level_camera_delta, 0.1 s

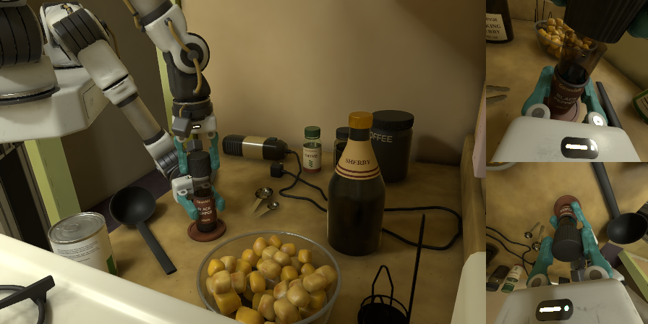R -97 259 605, 0 100 0, -98 0 -19, 39. L -94 348 600, 47 14 -87, -88 0 -48, 38. Camera 407, -3 40 92, 100 7 0

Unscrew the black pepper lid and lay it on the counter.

R507491498500506500461 L500500500500500500490
